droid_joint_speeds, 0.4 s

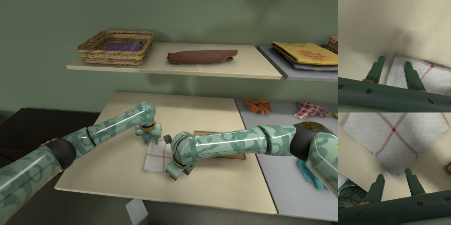R joints 74 17 -103 110 86 -90 69, 342 -4 861, 6 9 -99, 82 -57 0, 46. L joints 52 24 -62 85 86 -111 -94, 480 133 834, 0 -1 -100, 0 -100 1, 44. Torso joints 368. Base. Head 6 46. Camera 135 8 1406, 69 7 -72, 10 -99 0

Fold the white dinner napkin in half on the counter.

[-0.03, -0.15, 0.03, -0.07, -0.02, -0.15, 0.85, 0.58, 0.00, 0.00, 0.00, 0.00, 0.00, 0.00, 0.00, 0.60, 0.001, 0.000, 0.000, 0.000, 0.00, 0.00]
